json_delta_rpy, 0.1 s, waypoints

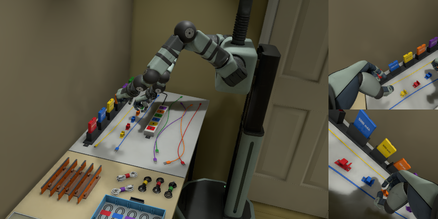R 507 19 54, -1 0 -100, 93 -38 -1, 6, tips 14 26 90, 15 53 91, 5 36 63, -8 34 56. L 541 253 222, -7 -45 -89, -99 12 1, 13, tips 12 -21 104, 13 -58 105, 5 -36 63, -9 -34 56. Base. Camera 252 1654 945, 7 -88 -46, -99 -12 10

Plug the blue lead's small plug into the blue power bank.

{"right": {"position": {"x": 0.4, "y": 0.3, "z": -22.7}, "thumb": {"thumb_x": 0.1, "thumb_y": -0.1, "thumb_z": 0.0}, "index": {"index_x": -0.1, "index_y": 0.2, "index_z": 0.1}, "middle": {"middle_x": 0.0, "middle_y": 0.1, "middle_z": 0.3}, "ring": {"ring_x": 0.0, "ring_y": 0.0, "ring_z": 0.1}}, "left": {"position": {"x": 0.4, "y": 0.7, "z": -0.6}, "rotation": {"roll": 0.4, "pitch": -0.2, "yaw": 0.3}, "thumb": {"thumb_x": -0.2, "thumb_y": -0.3, "thumb_z": 0.2}, "index": {"index_x": -0.6, "index_y": -0.2, "index_z": 0.1}, "middle": {"middle_x": -0.1, "middle_y": 0.0, "middle_z": 0.1}, "ring": {"ring_x": 0.0, "ring_y": 0.0, "ring_z": -0.1}}, "base": {"forward": -0.5, "left": -0.1, "turn_left": 0.0}}
